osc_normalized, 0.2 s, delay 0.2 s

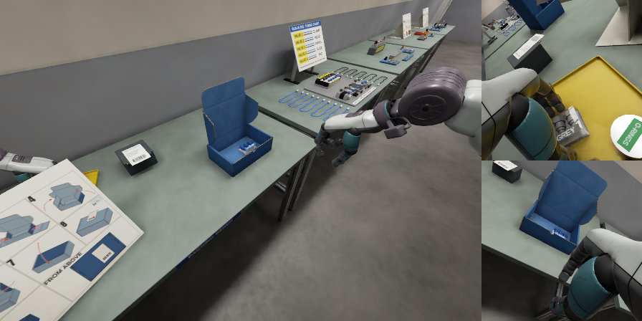R 604 -268 210, -1 0 -100, 80 60 -1, 16, tips 21 33 153, 23 83 155, 9 55 93. L 632 702 25, 1 -1 -100, -40 92 -1, 66, tips 21 -15 153, 30 -101 155, 5 -101 154. Base. Camera 204 0 584, 71 0 -70, 0 -100 0

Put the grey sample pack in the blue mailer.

[0.000, 0.000, 0.000, 0.000, 0.000, 0.000, 0.74, 0.000, 0.000, 0.000, 0.000, 0.000, 0.000, 0.000, 0.000, 0.000, 0.000, 0.000, 0.000, 0.000, 0.000, 0.000, 0.13, 0.000, -0.045, 0.000, 0.000, 0.039, 0.000, 0.000, 0.039, 0.000, 0.000, 0.000, 0.000]
